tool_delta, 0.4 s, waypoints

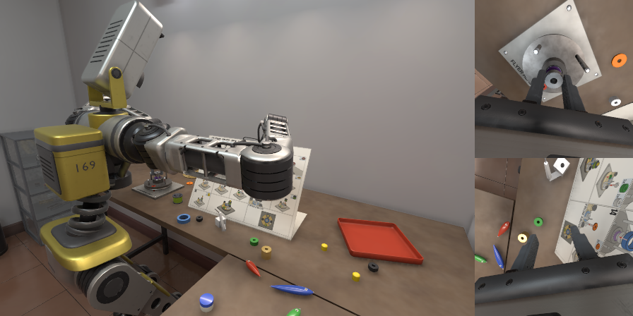R 71 306 675, -17 98 1, 8 0 100, 54. L -357 370 1023, 0 100 0, 98 0 20, 28. Base. Camera 453, 0 28 96, 100 -1 0

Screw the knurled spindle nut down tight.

R500500500 L500500500500500601472 B500500500
